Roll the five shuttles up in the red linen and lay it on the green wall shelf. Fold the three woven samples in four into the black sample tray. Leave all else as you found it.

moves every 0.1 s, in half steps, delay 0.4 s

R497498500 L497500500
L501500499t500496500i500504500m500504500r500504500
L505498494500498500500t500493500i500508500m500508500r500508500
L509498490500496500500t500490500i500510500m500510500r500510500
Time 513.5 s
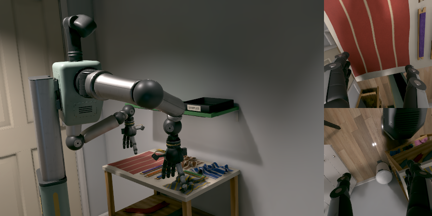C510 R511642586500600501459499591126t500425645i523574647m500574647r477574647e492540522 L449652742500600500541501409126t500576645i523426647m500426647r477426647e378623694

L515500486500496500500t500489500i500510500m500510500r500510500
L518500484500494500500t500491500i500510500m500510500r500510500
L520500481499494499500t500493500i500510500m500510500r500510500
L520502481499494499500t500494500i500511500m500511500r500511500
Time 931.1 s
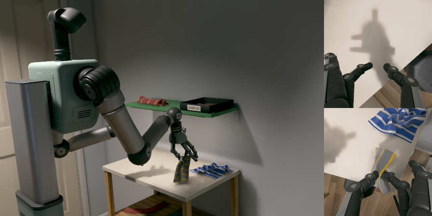C510 R521646666509599512592497462000t500494645i523577645m500511647r477589640e475610584 L468658701527593525484530406025t500522645i523403634m500480646r477397629e370619653

R508492500500472492500
R507494498500474492500
R506492500501472490500
R506492500501472490500
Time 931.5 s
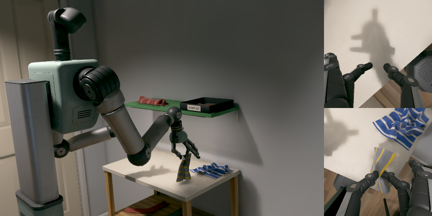C510 R522644666512598514598491481000t500494645i523577645m500511647r477589640e475610583 L468658701527593525484530406025t500522645i523403634m500480646r477397629e370619653

R506494500500472492500
R506496500498474490500
R506498500498474490500
R506498500497472492500
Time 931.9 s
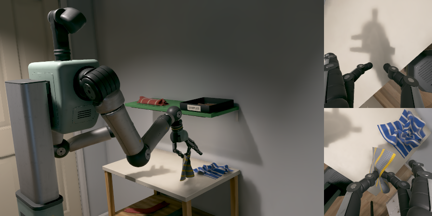C510 R524643666515597517599484502000t500494645i523577645m500511647r477589640e474611582 L468658701527593525484530406025t500522645i523403634m500480646r477397629e370619653

R506496500497474492500
R506496500497474489500
R506498500497474489500
R503498500497474492500
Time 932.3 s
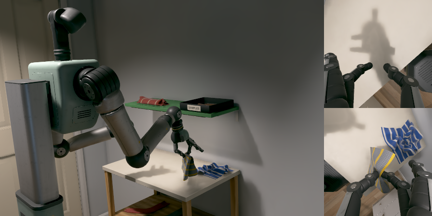C510 R526643666518597519595478523000t500494645i523577645m500511647r477589640e473611581 L468658701527593525484530406025t500522645i523403634m500480646r477397629e370619653

R503498500497472492500
R504498501497472489500
R504498501497474489500
R503498500497478492500
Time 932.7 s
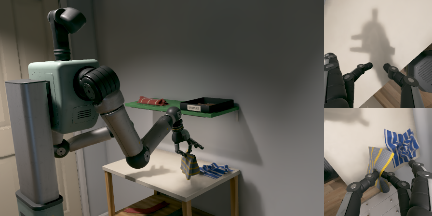C510 R527642667521596520587472541000t500494645i523577645m500511647r477589640e474612580 L468658701527593525484530406025t500522645i523403634m500480646r477397629e370619653

R501498499498482493500
R501498499498486496500
R501498499498490496500
hold
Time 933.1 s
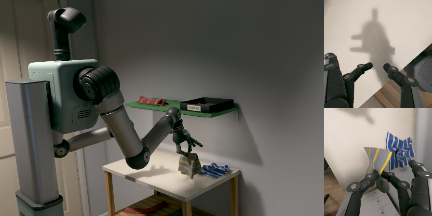C510 R529642667524594522574467558000t500494645i523577645m500511647r477589640e474612579 L468658701527593525484530406025t500522645i523403634m500480646r477397629e370619653

hold
hold
hold
hold
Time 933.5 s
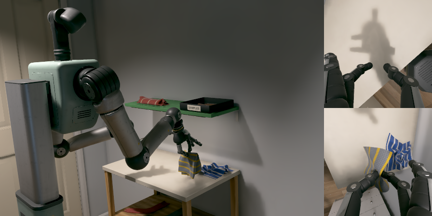C510 R529642667525594523569466564000t500494645i523577645m500511647r477589640e474612578 L468658701527593525484530406025t500522645i523403634m500480646r477397629e370619653

hold
hold
hold
hold
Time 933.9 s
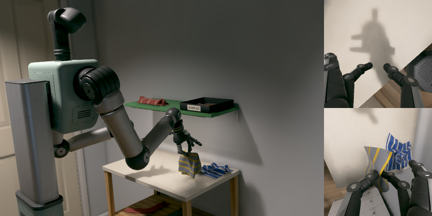C510 R529642667525594523569466564000t500494645i523577645m500511647r477589640e474612578 L468658701527593525484530406025t500522645i523403634m500480646r477397629e370619653

R497502497503500497500
R496508496504500496500
R496514493507500493500
R494518495510500490500
R491522492511498488500
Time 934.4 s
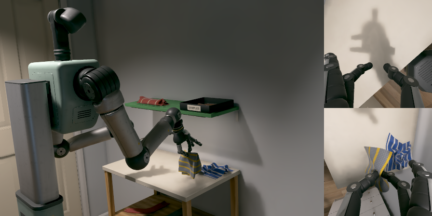C510 R529642667525594524569465564000t500494645i523577645m500511647r477589640e473613577 L468658701527593525484530406025t500522645i523403634m500480646r477397629e370619653

R490522490512498490500
R488524489512500490500e508506450
R487524488512500487500e518504446
R487524485512500487500e516502444
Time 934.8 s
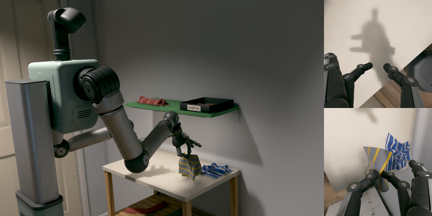C510 R528646667531591529566457562000t500494645i523577645m500511647r477589640e473615570 L468658701527593525484530406025t500522645i523403634m500480646r477397629e370619653

R484524485512500490500e515498449
R482522484512500490500e519494450
R481522482512500487500e520492453
R479520481511500488500e520492458
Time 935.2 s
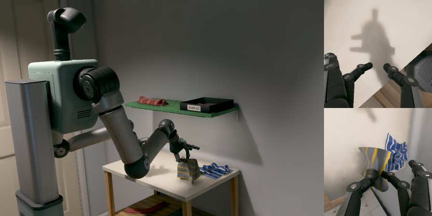C510 R526651665539584537561446558000t500494645i523577645m500511647r477589640e475616558 L468658701527593525484530406025t500522645i523403634m500480646r477397629e370619653

R478520480510500490500
R477520478510500490500
R477518478510498490500
R475514480508498491500
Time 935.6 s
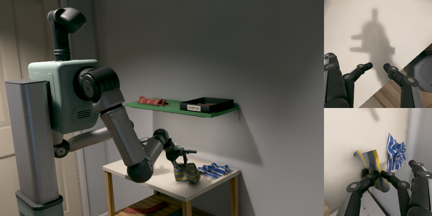C510 R523656661547577544556436552000t500494645i523577645m500511647r477589640e480614547 L468658701527593525484530406025t500522645i523403634m500480646r477397629e370619653

R478512480507500493500
R484508485505502494500
R488506489504500496500
hold
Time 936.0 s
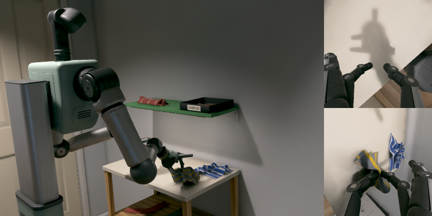C510 R518660657552570549551428548000t500494645i523577645m500511647r477589640e482613540 L468658701527593525484530406025t500522645i523403634m500480646r477397629e370619653

hold
hold
hold
hold
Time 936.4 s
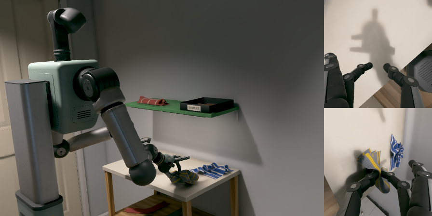C510 R515662654555566552548425545000t500494645i523577645m500511647r477589640e481613538 L468658701527593525484530406025t500522645i523403634m500480646r477397629e370619653

R497498500
hold
R497498500
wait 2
R494502495501500499500
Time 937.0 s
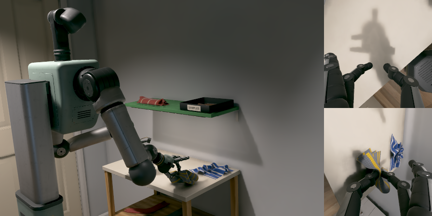C510 R515662654555566552548425545000t500494645i523577645m500511647r477589640e481613538 L468658701527593525484530406025t500522645i523403634m500480646r477397629e370619653

R488506489503500497500
R484508485504500496500
R481510482505500494500
R478514480505500494500
R475516477505500494500
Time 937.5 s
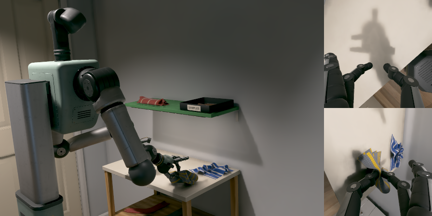C510 R514662654555565552547424545000t500494645i523577645m500511647r477589640e481613537 L468658701527593525484530406025t500522645i523403634m500480646r477397629e370619653

R474516478507500493500
R474516478508502491500e487502488
R474516475510500490500
R475516477510500490500
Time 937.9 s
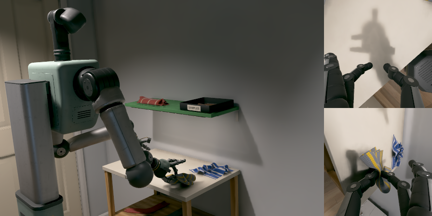C510 R510665649558561555544420542000t500494645i523577645m500511647r477589640e478613534 L468658701527593525484530406025t500522645i523403634m500480646r477397629e370619653

R477514478510500490500
R477514481511500488500
R478514482511500488500
R481512482511500488500
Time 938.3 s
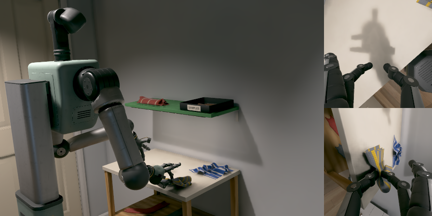C510 R504669644562553558538415536000t500494645i523577645m500511647r477589640e474614531 L468658701527593525484530406025t500522645i523403634m500480646r477397629e370619653

R482514484511500488500
R484514485514500488500
R487512488514500488500
R488512489511500488500
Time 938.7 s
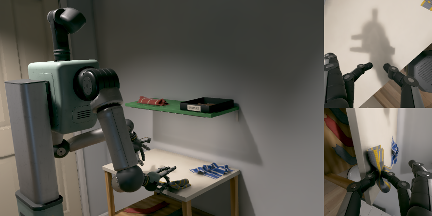C510 R500672641566542562531409529000t500494645i523578645m500511647r477589640e470614529 L468658701527593525484530406025t500522645i523403634m500480646r477397629e370619653

R490512490510500490500
R490510493508502491500
R493508496505500494500
R496504496504500496500
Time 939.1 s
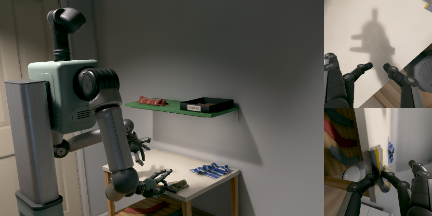C510 R497675638569530565522405521000t500494645i523578645m500511647r477589640e465616530 L468658701527593525484530406025t500522645i523403634m500480646r477397629e370619653

hold
hold
hold
hold
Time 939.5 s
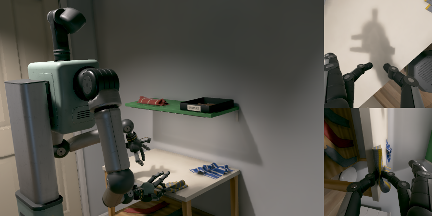C510 R496677637571524566517403516000t500494645i523578645m500511647r477589640e462617532 L468658701527593525484530406025t500522645i523403634m500480646r477397629e370619653

Re509500505
Re520498511
Re529498516
R500500500e532498519
Re532498521
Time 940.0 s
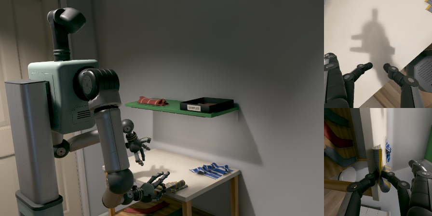C510 R496677637571523566517403516000t500494645i523577645m500511647r477589640e462617533 L468658701527593525484530406025t500522645i523403634m500480646r477397629e370619653

R500494500e532496519
R503480500e534492510
R504466501499500501500e532490497
R507452507496500504500
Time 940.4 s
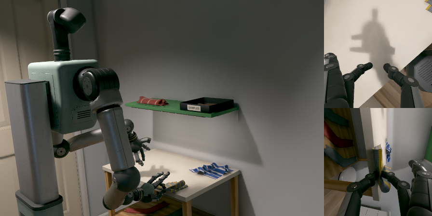C510 R496677637571523567517403516000t500494645i523577645m500511647r477589640e469616536 L468658701527593525484530406025t500522645i523403634m500480646r477397629e370619653

R512440511493500507500
R519432518488500510500
R525428523485500513500
R528428526485500516500e548478501
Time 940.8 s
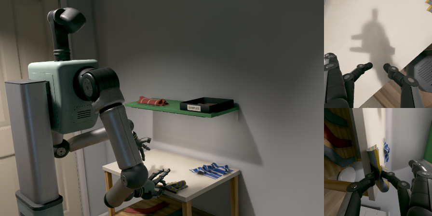C510 R497670638571526566519403517000t500494645i523577645m500511647r477589640e476614536 L468658701527593525484530406025t500522645i523403634m500480646r477397629e370619653

R528428526485500516500e547478508
R530428520488500513500
R533428517489500512500
R536430514488500510500
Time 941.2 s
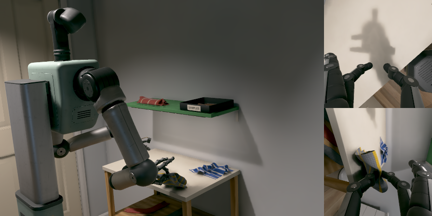C510 R503655643567540563529408527000t500494645i523577645m500511647r477589640e486610534 L468658701527593525484530406025t500522645i523403634m500480646r477397629e370619653

R534428513488500510500
R527430515492500509500e536482523
R522428518493500507500e534484531
R520424516495502506500e530486541
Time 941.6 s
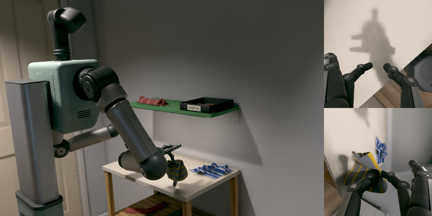C510 R510640647562552558538415536000t500494645i523577645m500511647r477589640e494606536 L468658701527593525484530406025t500522645i523403634m500480646r477397629e370619653

R518422516496502504500e542474555
R515424516496500504500e573442565
R515422516494500503500e593414562
R516424512494500503500e571420538
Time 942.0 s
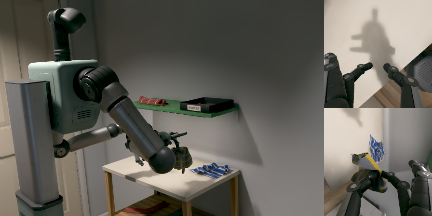C510 R516625651559559555543419540000t500494645i523578645m500511647r477589640e501602542 L468658701527593525484531406025t500522645i523403634m500480646r477397629e370619653

R512422508497502503500e537452518
R507420507
R504420507501500499500
R504420507504500496500
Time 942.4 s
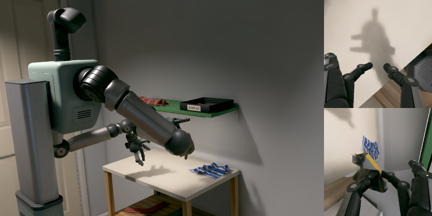C510 R520609655557563554545422543000t500494645i523577645m500511647r477589640e517586553 L468658701527593525484530406025t500522645i523403634m500480646r477397629e370619653

R504420507504500496500
R507420507504500496500e519464523
R504422507504500496500
R504424507504500496500
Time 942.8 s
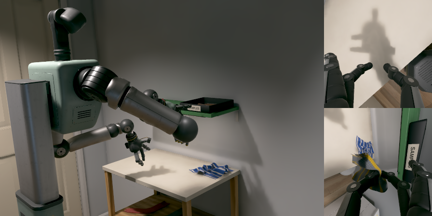C510 R522592656557562554545421542000t500494645i523577645m500511647r477589640e523578556 L468658701527593525484530406025t500522645i523403634m500480646r477397629e370619653

R506420508504500496500
R509420511504500496500
R515418514505500494500e508470532
R518416516505500494500
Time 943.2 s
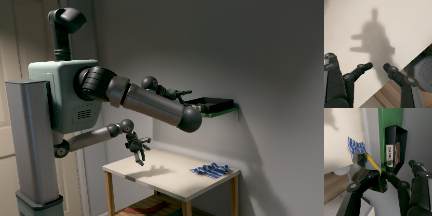C510 R524574658559558556543419540000t500494645i523577645m500511647r477589640e527570561 L468658701527593525484530406025t500522645i523403634m500480646r477397629e370619653

R518420519504500493500
R522434523505500491500
R526454527505500494500
R532470536501500499500
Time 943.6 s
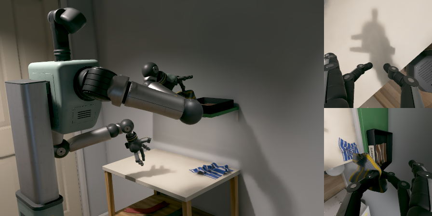C510 R527557661561554558540416537000t500494645i523578645m500511647r477589640e529564568 L468658701527593525484530406025t500522645i523403634m500480646r477397629e370619653

R540478545499500501500
R546484556e459536568
R549488562499502501500e449536578
R549490562497502503500e445526583
